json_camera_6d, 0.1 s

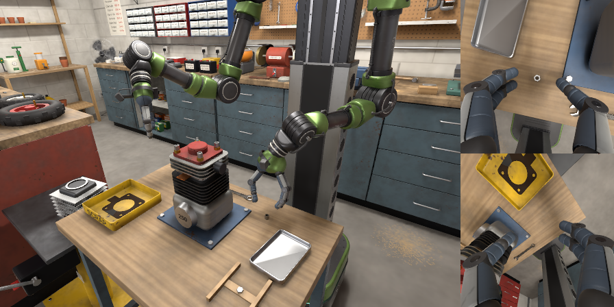R -270 -82 887, 4 90 44, -28 -41 87, 70, tips 0 -45 145, 12 43 147, -12 43 146. L 112 141 803, -11 99 6, -85 -12 50, 62, tips 0 40 146, 12 -38 147, -12 -40 147. Base. Camera 549, -4 -90 -44
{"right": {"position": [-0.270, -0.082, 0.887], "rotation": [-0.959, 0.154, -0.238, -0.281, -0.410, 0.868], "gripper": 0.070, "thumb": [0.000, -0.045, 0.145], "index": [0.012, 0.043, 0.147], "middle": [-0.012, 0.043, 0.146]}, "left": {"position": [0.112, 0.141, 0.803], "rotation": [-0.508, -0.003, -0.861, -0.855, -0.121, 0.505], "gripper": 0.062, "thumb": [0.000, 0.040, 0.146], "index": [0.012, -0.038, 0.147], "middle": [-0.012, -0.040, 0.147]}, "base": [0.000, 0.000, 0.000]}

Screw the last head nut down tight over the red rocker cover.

{"right": {"position": [-0.270, -0.082, 0.887], "rotation": [-0.959, 0.154, -0.238, -0.281, -0.409, 0.868], "gripper": 0.070, "thumb": [0.000, -0.045, 0.145], "index": [0.012, 0.043, 0.147], "middle": [-0.012, 0.043, 0.146]}, "left": {"position": [0.110, 0.148, 0.803], "rotation": [-0.336, 0.358, -0.871, -0.941, -0.093, 0.325], "gripper": 0.040, "thumb": [0.000, 0.028, 0.146], "index": [0.012, -0.026, 0.147], "middle": [-0.012, -0.028, 0.147]}, "base": [0.000, 0.000, 0.000]}
